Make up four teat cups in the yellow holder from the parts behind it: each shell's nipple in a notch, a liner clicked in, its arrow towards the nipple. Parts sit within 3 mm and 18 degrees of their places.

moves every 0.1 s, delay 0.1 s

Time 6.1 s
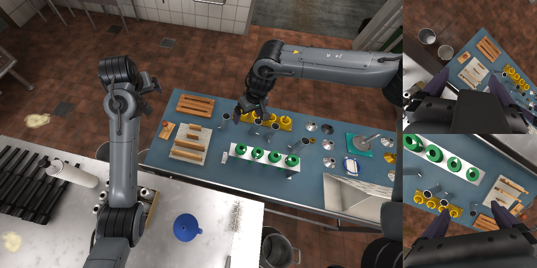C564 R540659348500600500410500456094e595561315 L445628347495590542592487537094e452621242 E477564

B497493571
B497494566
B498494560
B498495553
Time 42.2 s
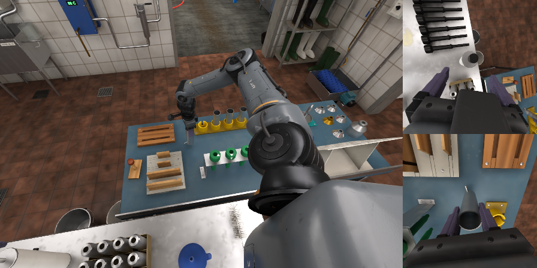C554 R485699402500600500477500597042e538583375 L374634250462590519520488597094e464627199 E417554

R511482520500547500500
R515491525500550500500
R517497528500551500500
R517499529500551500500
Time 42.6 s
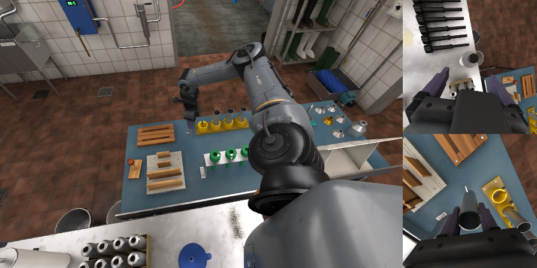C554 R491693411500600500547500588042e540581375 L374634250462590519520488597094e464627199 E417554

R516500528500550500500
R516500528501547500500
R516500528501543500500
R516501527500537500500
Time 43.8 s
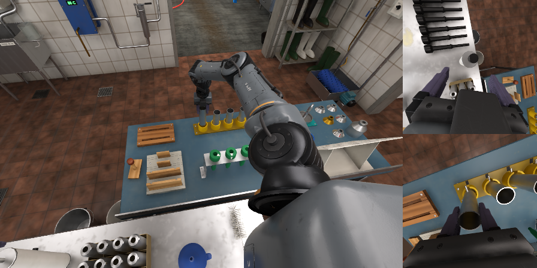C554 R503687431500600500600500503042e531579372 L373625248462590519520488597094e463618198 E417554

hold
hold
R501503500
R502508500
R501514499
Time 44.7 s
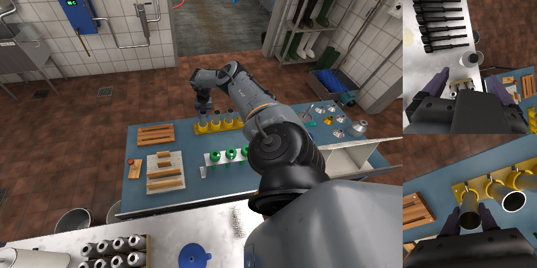C554 R503698431500600500600500503042e526588370 L373625248462590519520488597094e463618198 E417554

R500509500
R500503500500501500500
hold
hold
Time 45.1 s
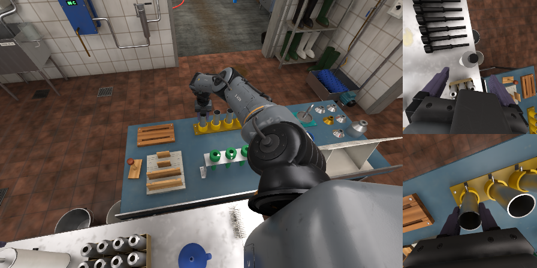C554 R504700431500600500600500502042e525590369 L373625248462590519520488597094e463618198 E417554

R500500500500500500524
hold
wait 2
R500499500
R500497501500500500506
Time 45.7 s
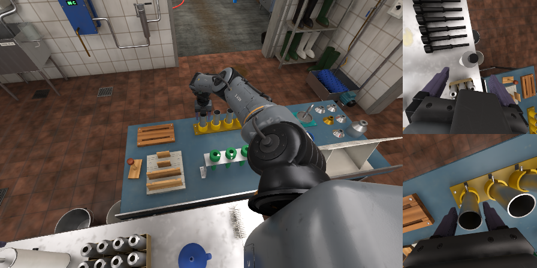C554 R504700431500600500600500502066e525590369 L373625248462590519520488597094e463618198 E417554

R500488501
R500478500
R500461501
R500450499
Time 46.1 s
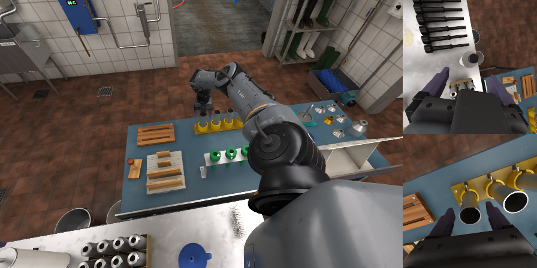C554 R504693431500600500600500502072e530581372 L373625248462590519520488597094e463618198 E417554

R502453492500505500500
R504466482500512500500
R507481465499519500500
R509492452499524500500
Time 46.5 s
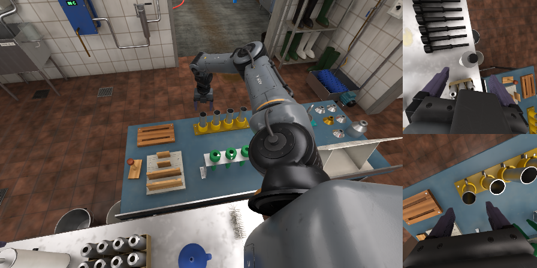C554 R505675425500600501599500489072e546567373 L373625248462590519520488597094e463618198 E417554

R511498444500529500500
R512500440500533500500e537482492
R511501438499535501500e533488491
R511501437499536501500e528490491
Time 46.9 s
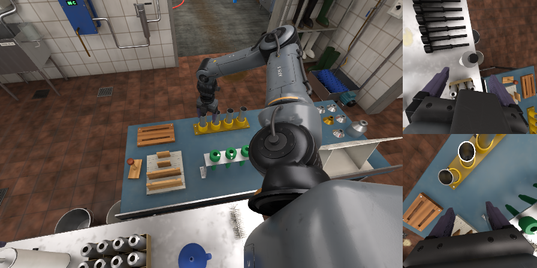C554 R509674401500600501585501447072e562559370 L373625248462590519520488597094e463618198 E417554

R512500438499536500500e522492492
R511500439499535500500e520494492
R511501441499531500500
R511502445499527500500
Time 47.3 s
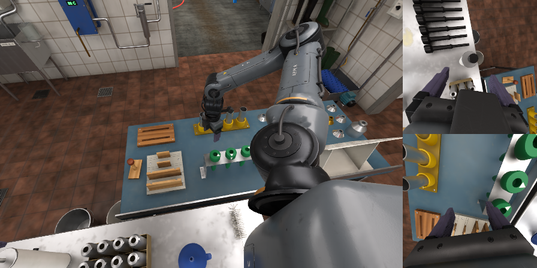C554 R515683376500600501546501411072e571565368 L374634250462591519520488597094e464628199 E417554

R507504459499519500500
R504506474499510500500
R502506487499504500500
R501504495
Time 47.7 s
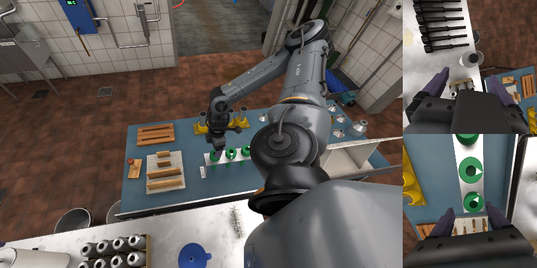C554 R517675358500600500523500403072e571555366 L373624248462590519520488597094e463618198 E417554

R501503499
hold
hold
hold
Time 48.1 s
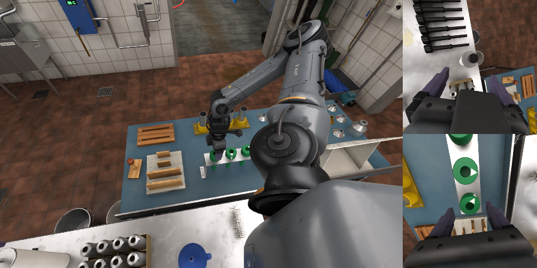C554 R517677357500600500523500403072e570555366 L373625248462590519520488597094e463618198 E417554

R500509500
R501518500
R501522500
R500522501500500500464
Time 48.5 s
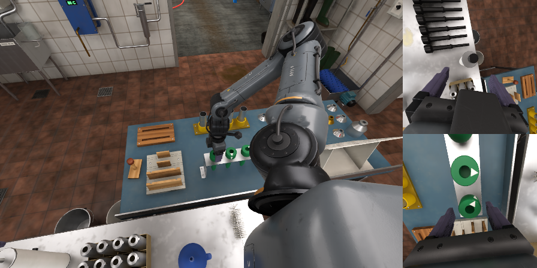C554 R517683357500600500523500403072e567558368 L373625248462590519520488597094e463618198 E417554

R500517501
R500510500
hold
hold
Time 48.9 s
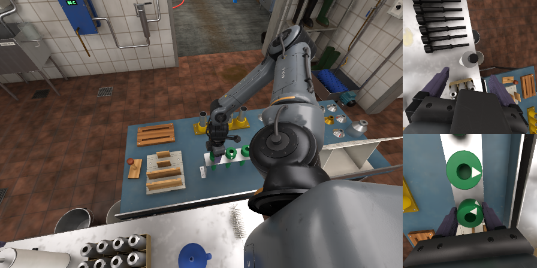C554 R517688358500600500523500403049e563560369 L373625248462590519520488597094e463618198 E417554

hold
hold
hold
hold
R500490500
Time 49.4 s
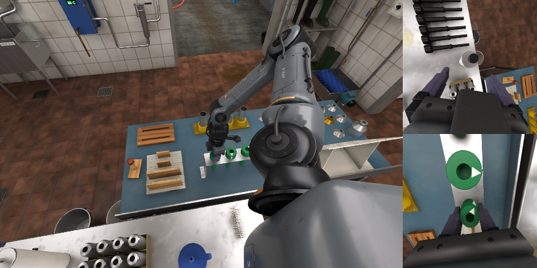C554 R517688358500600499523500403039e563560369 L373625248462590519520488597094e463618198 E417554

R500478500500499500497e517493494
R500461500500492500500e526488489
R500448500500485500500e531481485
R501441501500477500500e531479482
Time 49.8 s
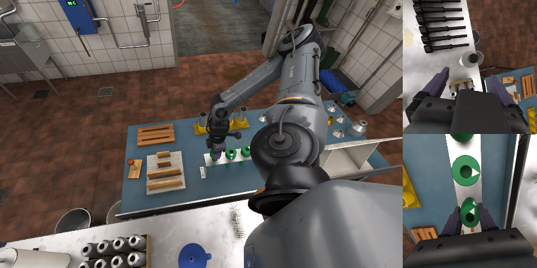C554 R518684359499600500531500405039e574563366 L374634250462590519520488597094e464627199 E417554

R501441502500469500500e527480482
R499451509500464499500
R496464520500461499500
R493479537500459500500
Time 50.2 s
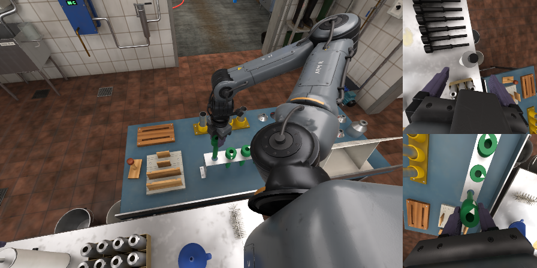C554 R517652360500600500571500430039e581547359 L373625248462590519520488597094e463618198 E417554

R490491552500458500500
R488498559500457500500e480504512
R487500561500457500500e477507514
R488500561500458500500e474507514
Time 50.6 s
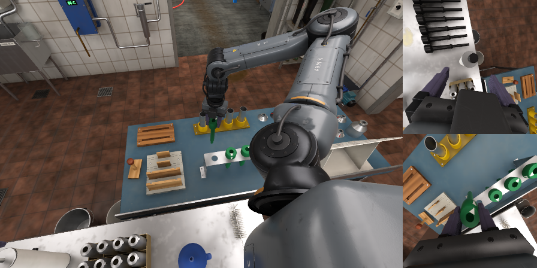C554 R513649383500600499599500486038e574548363 L373625248462590519520488597094e463618198 E417554

R489500561501459500500
R488500561501460501500
R488500560501462500500
R489501557501467500500
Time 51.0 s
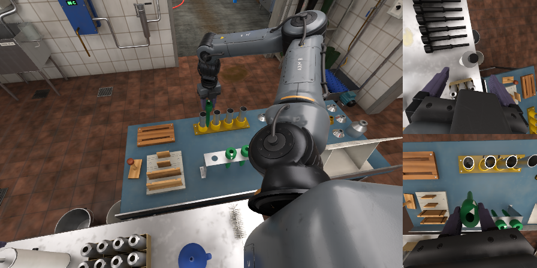C554 R508649410500600499589501546038e560553369 L373625248462590519520488597094e463618198 E417554

R489503552501472500500
R492506538501481500500
R496509522501490500500
R499508511
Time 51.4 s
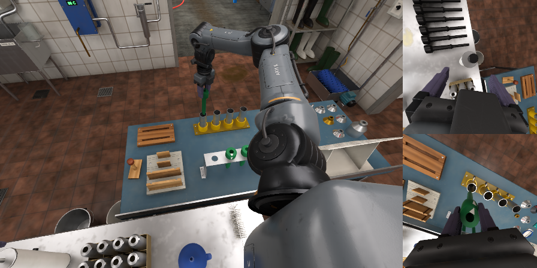C554 R504650429499600499568501574038e546563373 L373625248462590519520488597094e463618198 E417554

R499505504500499500500
R499502502
hold
hold
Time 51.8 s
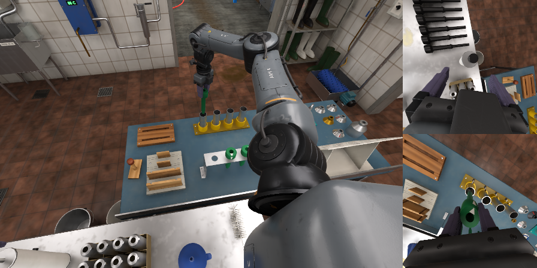C554 R504652431499600499566501575038e544565373 L373625248462590519520488597094e463618198 E417554

R500510500
R499523500
R498538499
R499549500
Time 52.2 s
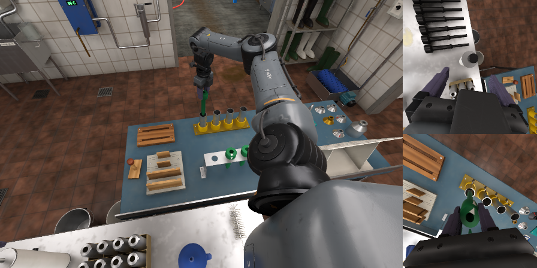C554 R503659431499600499566501575038e541569373 L373625248462590519520488597094e463618198 E417554

R500553500
R500551500
R499541500
R500529500
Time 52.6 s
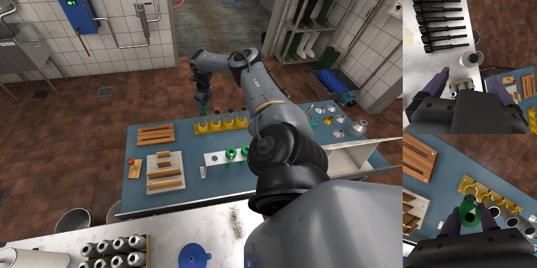C554 R503682431499600499566501575045e534581372 L373625248462590519520488597094e463618198 E417554

R500519500
R501514499
R501513497
R501516492
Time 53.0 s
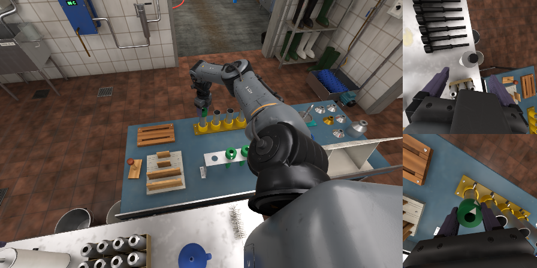C554 R503689431499600500566501575050e532585371 L373625249462590520520488597094e463618198 E417554

R501516492
R500516492
hold
hold
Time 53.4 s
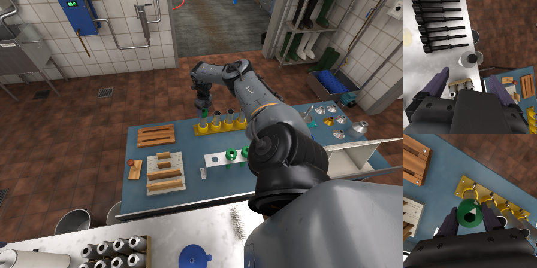C554 R504698433499600500566500575052e533593372 L374634250462590520520487597094e464627199 E417554

R500508495
R499502498500499500520
R499500499
hold
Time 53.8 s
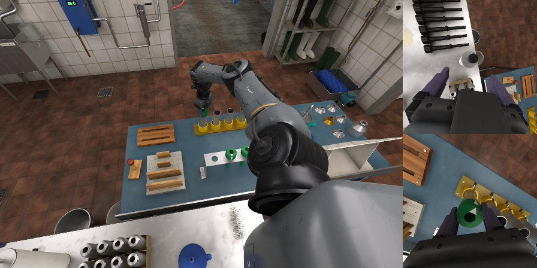C554 R503689431500600500566500575052e531585371 L373625248462590519520488597094e463618198 E417554

R500499499
hold
R500498501
R500497500
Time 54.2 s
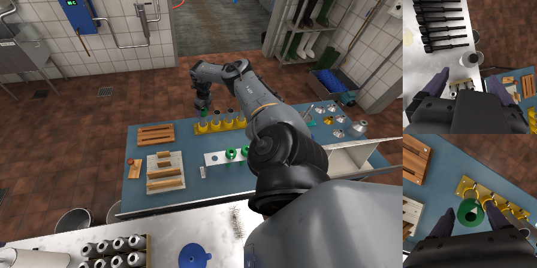C554 R503689431499600500566500575072e532584371 L373625248462590519520488597094e463618198 E417554

R500488500
R501478500
R503471495500498500500
R507469486500495500500
